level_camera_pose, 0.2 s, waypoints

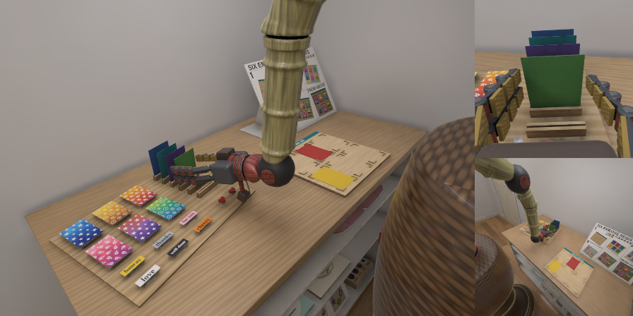R -155 416 706, -81 25 53, 55 1 83, 86. Base. Camera 489, -2 49 87, 100 5 0
R461604426419525553555501583086 B500500500

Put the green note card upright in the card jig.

R461604426419525553555501583074
